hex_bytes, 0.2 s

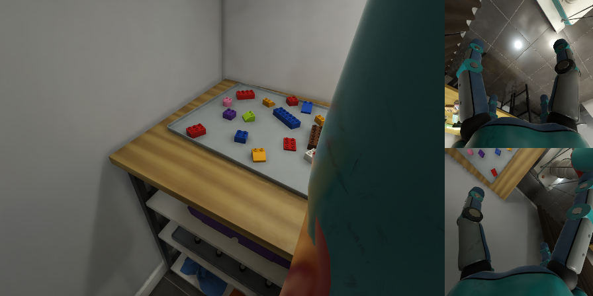R -74 -235 243, -5 99 9, -56 5 -82, 126, tips 0 -73 123, 96 0 108, 0 72 123, -96 0 108. L -295 188 -513, 0 100 0, 53 0 85, 126, tips 0 73 123, 73 0 123, 0 -73 123, -73 0 123. Base. Head -58 40. Camera 373, 0 64 77, 100 0 0

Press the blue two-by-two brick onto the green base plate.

7C280D84982181183B000800800800800800800800800800800800800800800800800800800000800800800800800800800800800800800800800800800800800
